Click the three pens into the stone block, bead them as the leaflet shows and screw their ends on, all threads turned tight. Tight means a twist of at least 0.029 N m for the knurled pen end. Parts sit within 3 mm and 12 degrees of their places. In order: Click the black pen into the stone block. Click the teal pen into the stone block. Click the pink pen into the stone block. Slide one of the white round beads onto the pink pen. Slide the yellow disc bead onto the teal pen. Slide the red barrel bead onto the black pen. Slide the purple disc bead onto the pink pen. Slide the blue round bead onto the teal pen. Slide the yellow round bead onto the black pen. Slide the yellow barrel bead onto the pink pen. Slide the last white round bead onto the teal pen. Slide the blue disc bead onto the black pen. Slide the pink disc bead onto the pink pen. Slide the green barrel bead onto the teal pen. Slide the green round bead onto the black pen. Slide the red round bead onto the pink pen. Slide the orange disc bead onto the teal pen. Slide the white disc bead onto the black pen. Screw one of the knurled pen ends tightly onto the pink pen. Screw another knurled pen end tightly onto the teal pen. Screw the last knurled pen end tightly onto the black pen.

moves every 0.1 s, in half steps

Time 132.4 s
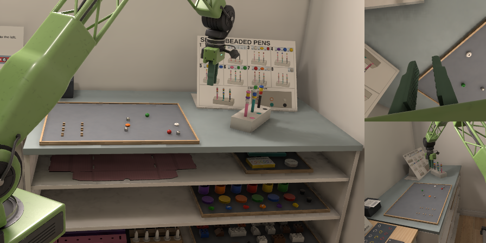C521 R534616637500600500464500407024e475495557

R397540491
R397540491498498501500
R397540491
R397540491501498502500
R397540491501498502500
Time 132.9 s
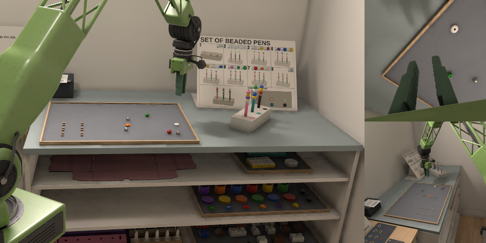C521 R506627635500600500466500406024e462489559

R400542491500498500500
R404550493
R413552493498498501500
R435548495
R459538496
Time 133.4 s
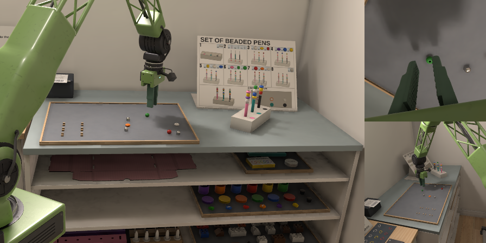C521 R483640633500600500467500406024e451489564

R479520497
hold
R500500500
hold
hold
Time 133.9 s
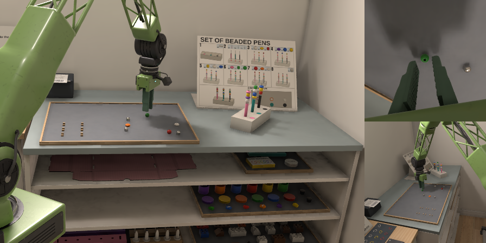C521 R480643633500600500467500406024e451490566

hold
R502498499
hold
hold
hold
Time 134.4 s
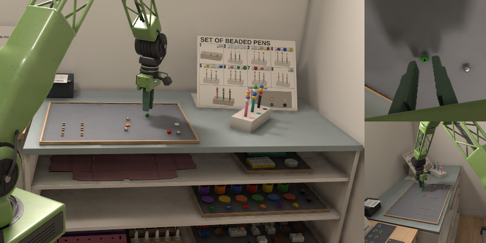C521 R480642633500600500467500406024e451490565

R500514500
R500526500
R501532502
R500526503
R498520501
